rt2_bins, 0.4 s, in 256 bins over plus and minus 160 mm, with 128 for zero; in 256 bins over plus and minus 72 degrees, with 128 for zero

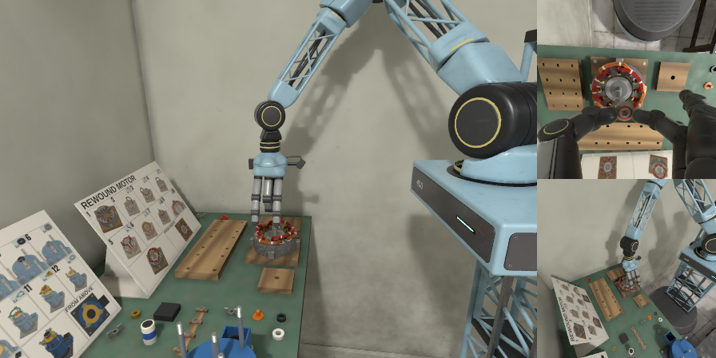R 529 -250 921, 1 4 -100, 8 100 4, 21, tips 0 -26 158, 30 95 177, 0 19 161, -30 95 176. Base. Camera 438 639 1292, 10 -95 -30, -99 -10 -4

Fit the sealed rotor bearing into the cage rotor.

0 125 118 116 128 128 127 244 128 128 128 128 128 128 128 128 128 128 128 128 128 128 128
